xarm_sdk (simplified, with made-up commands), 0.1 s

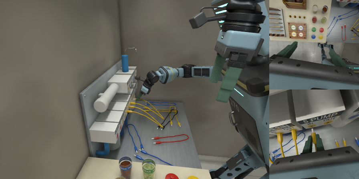R 645 -351 189, 54 0 -84, 0 -100 0, 13. L 355 331 561, 13 -2 -99, -17 -99 0, 110. Base. Camera 496 688 693, 15 -91 -38, -99 -15 -3
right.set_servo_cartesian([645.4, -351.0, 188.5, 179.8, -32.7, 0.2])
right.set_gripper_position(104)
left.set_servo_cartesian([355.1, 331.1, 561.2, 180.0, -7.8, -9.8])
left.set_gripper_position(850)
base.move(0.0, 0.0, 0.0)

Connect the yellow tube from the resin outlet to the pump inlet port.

right.set_servo_cartesian([658.0, -351.2, 188.5, 179.7, -32.8, 0.3])
right.set_gripper_position(2)
left.set_servo_cartesian([355.3, 331.2, 561.1, 180.0, -7.7, -9.8])
